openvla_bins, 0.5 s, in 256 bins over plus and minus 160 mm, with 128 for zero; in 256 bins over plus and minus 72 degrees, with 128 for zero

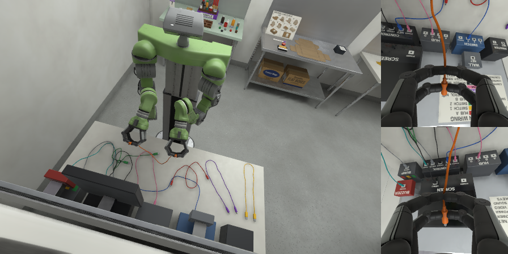R -296 89 873, -36 93 8, 92 37 -11, 0, tips 19 -8 131, 18 5 130, -18 11 129, -18 -10 129. L -75 150 869, -16 98 7, 99 16 6, 0, tips 19 5 130, 18 -4 130, -18 -10 129, -18 11 129. Base. Camera 1124, 14 -57 -81

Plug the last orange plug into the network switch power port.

128 128 128 128 128 128 0 128 128 128 128 128 128 128 128 128 128 128 128 128 128 128 128 128 128 0 128 128 128 128 128 128 128 128 128 128 128 128 128 130 128
